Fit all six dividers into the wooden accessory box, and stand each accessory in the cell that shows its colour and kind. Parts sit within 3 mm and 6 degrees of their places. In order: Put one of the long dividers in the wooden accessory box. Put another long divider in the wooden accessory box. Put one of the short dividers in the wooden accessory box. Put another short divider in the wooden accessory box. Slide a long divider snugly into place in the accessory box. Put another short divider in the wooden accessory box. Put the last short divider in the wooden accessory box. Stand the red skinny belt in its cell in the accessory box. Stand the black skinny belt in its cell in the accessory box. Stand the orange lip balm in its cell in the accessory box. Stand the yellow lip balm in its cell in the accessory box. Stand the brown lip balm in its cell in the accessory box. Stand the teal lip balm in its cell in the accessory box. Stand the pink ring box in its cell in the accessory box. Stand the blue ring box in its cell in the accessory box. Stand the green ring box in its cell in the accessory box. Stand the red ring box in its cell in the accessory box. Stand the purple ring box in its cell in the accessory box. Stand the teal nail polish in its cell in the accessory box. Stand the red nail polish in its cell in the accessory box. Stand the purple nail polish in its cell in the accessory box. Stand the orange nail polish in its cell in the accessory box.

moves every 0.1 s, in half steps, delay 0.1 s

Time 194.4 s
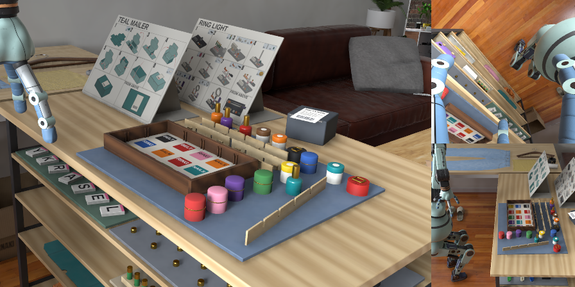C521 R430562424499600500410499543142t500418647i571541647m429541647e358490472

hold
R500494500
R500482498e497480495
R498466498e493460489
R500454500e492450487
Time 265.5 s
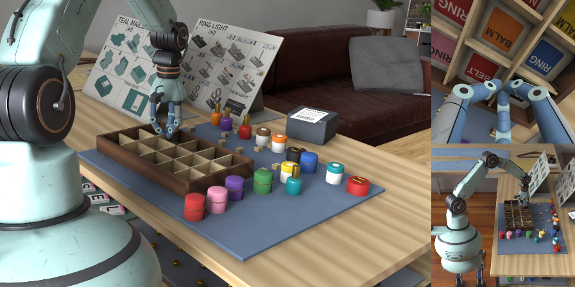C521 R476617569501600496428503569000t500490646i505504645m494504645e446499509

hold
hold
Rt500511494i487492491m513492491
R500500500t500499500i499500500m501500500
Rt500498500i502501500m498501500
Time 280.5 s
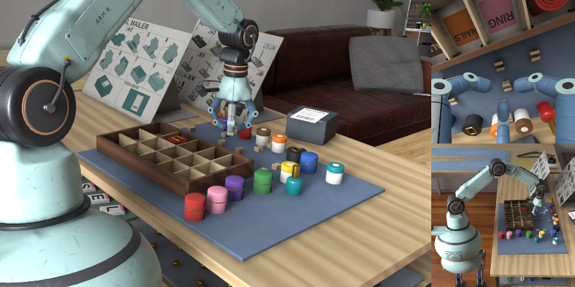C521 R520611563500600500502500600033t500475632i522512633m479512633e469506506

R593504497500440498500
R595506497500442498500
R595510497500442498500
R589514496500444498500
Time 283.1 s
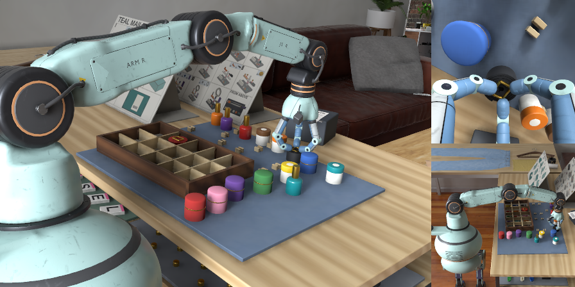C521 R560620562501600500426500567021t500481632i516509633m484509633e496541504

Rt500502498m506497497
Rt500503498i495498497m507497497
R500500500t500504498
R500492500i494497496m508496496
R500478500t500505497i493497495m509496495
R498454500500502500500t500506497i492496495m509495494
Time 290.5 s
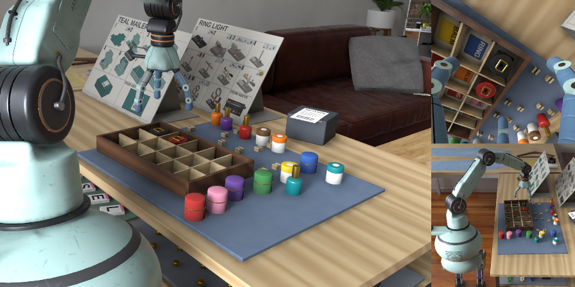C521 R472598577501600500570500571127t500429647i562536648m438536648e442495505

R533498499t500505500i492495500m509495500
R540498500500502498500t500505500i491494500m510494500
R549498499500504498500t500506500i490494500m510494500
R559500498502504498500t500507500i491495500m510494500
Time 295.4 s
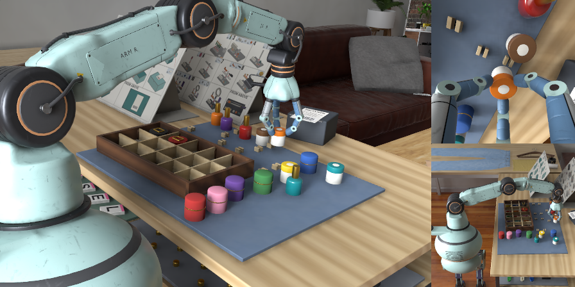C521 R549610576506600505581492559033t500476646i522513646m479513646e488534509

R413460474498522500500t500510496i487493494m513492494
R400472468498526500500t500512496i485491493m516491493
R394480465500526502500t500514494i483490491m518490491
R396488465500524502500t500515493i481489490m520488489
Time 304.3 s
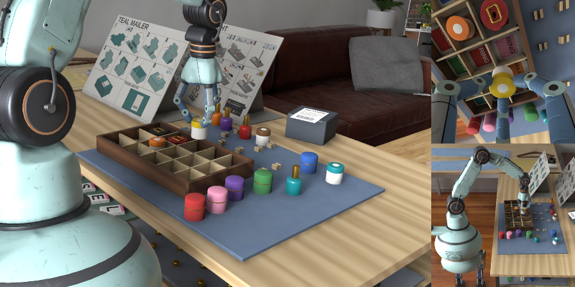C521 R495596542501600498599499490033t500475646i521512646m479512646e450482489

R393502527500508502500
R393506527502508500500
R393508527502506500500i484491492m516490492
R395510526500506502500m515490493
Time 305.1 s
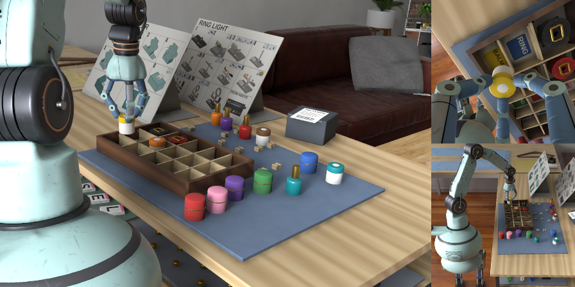C521 R451600552501600498598498480033t500475646i521512646m479512646e431481489

R483518504
R494510501
hold
R500500500
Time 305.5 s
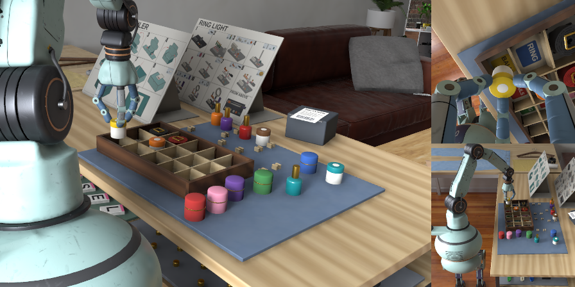C521 R447603553501600498598499480033t500475646i521512646m479512646e429482492

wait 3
R502500500500502500500
R502502500498502500500
R502506502
R502510502
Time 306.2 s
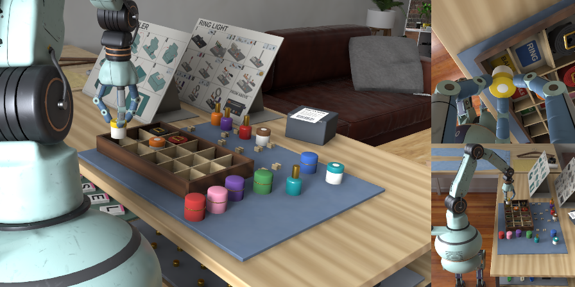C521 R448603553501600498598499479033t500475646i521512646m479512646e429482492

R502518500
R500528500498500500500
R500532500
R500530502
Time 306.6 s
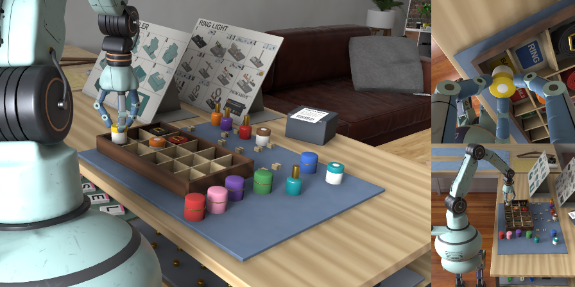C521 R448608553501600497598499479033t500475646i521512646m479512646e430484495

R500522500
R500514500t500509497i489493496m511493495
R500508500t500503499i496498499m504497499
R498504500t500499500i501500500m499500500
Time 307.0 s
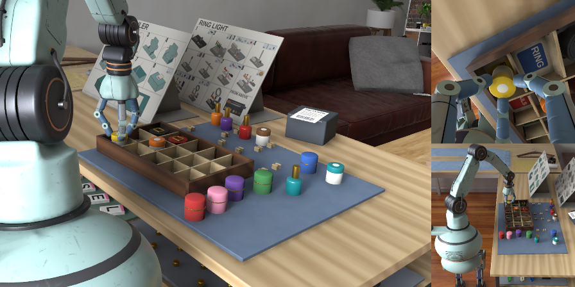C521 R448613554501600496598498479033t500475646i521512646m479512646e430487498

Rt500497500i502502500m497502500
R500502500t500497500i503502500
hold
Rm497502500
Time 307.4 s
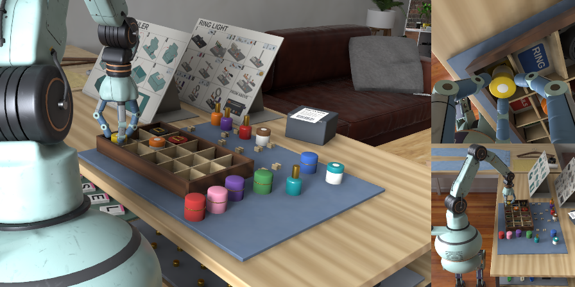C521 R448613554501600497598498479039t500472646i524514646m477513647e430487498

R500498500i501501500
R500490500t500499500i501501500
R504480501t500496500i504502500m496502500
R520466505500494500500m497502500
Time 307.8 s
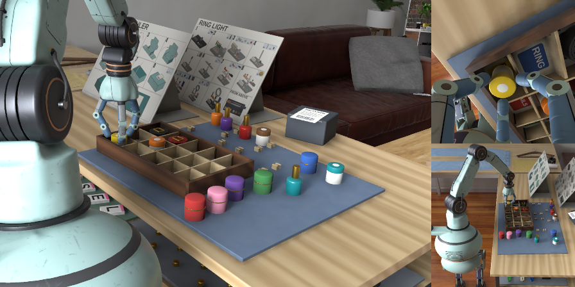C521 R448612554501600497598498479043t500470646i525515646m474515647e430487497

R538458513502488500500
R564460521502480498500
R585468530502472498500
R594480533502470498500
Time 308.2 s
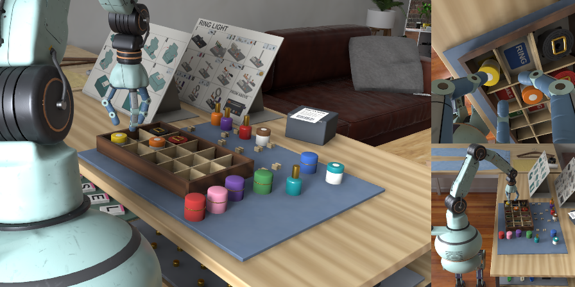C521 R456604556501600498599498488050t500467646i529517647m471517647e433485495

R598486534505468497500
R598490532505468497500
R597492532503468496500
R596494534503468496500
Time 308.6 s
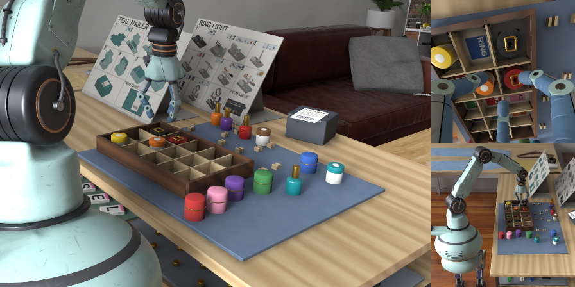C521 R477601564502600501599498512051t500467646i529517647m471517647e443489499

R598496536503468494500
R596498534503468494500
R598502534503468494500
R598504534503468496500
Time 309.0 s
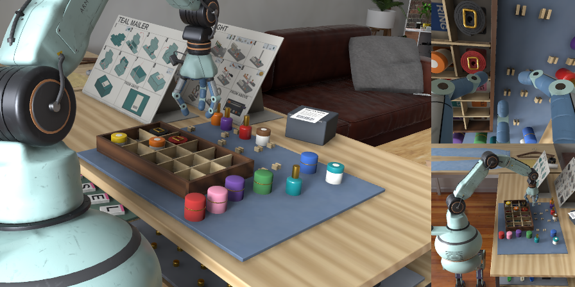C521 R499600572504600503593495536051t500467646i529517647m471517647e454497504

R598506534503468496500
R596508534505468495500
R596512534505468495500
R595516531503470494500
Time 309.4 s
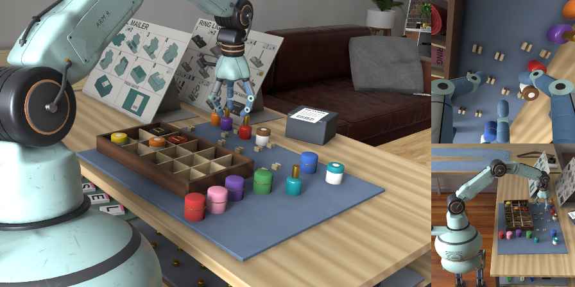C521 R520601580505600506582492557051t500467646i529517647m471517647e467510509

R591524531503472494500
R567530526503478494500
R544534516503486496500
R521528509
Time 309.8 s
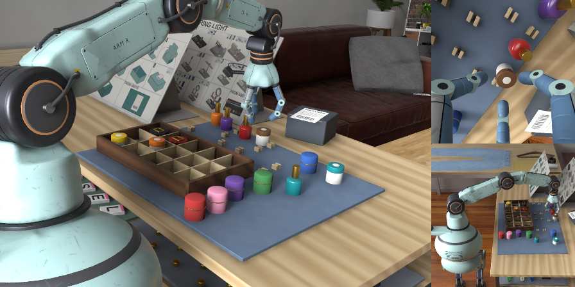C521 R537605585506599508569490572051t500467646i529517647m471517647e481531513

R507522505500498498500
R500512502
hold
hold
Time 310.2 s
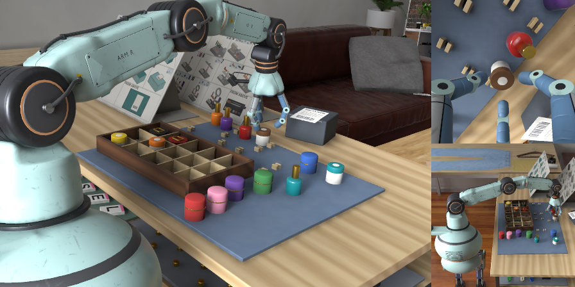C521 R541611587507599509565488575051t500467646i529517647m471517647e483537514

R500500500
hold
hold
R500510502
R500522502t500504500i496498500m504497500
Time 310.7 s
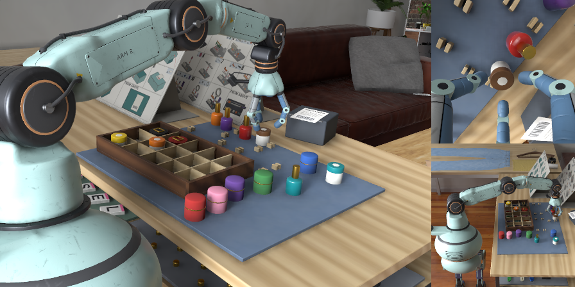C521 R541611587508599509565488575051t500467646i529517647m471517647e483537514

R500524502
R500516500t500504500i496498500m505497500
R500510500t500504500i496498500m505498500
R500506500t500504500i496498500m504498500
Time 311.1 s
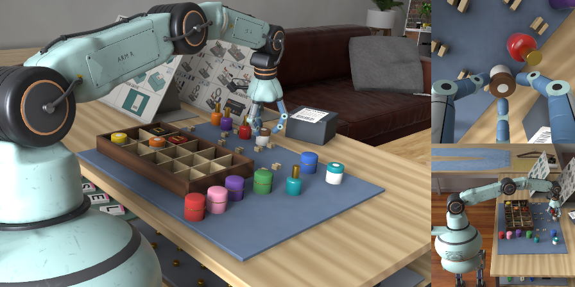C521 R541616587508599509565488575041t500471646i525515647m475514647e483539514

Rt500504500i496498500m503498500
Rt500505498i493496497m508495497
Rt500510496i487492494m514491493
Rt500512495i484490492m517490491
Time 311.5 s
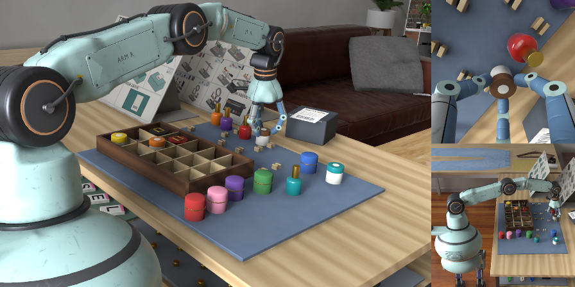C521 R541616587508599509565488575035t500474646i522513646m478513647e483539514

Ri485491493
Rt500512495i484491492
Rt500513495m516490492
R500492500
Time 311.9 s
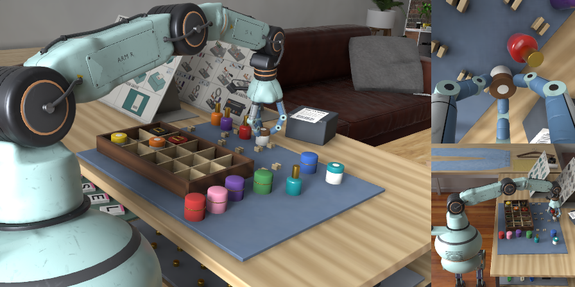C521 R541616587508599509565488575033t500475646i521512646m479512646e483539514

R500480498
R497460494502498500500
R492446483502494500500
R482444455500488500500t500514494i483490492m518489491
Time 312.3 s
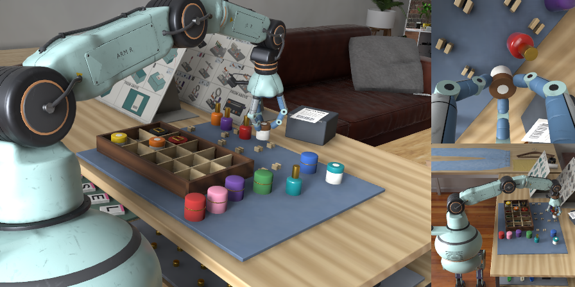C521 R541610586507599510564488576033t500474646i521512646m479512646e483536513

R470456429498482500500
R462468414498480500500t500515494i482490491
R460480408498478502500t500516493i481489490m519488490
R461488406498476502500
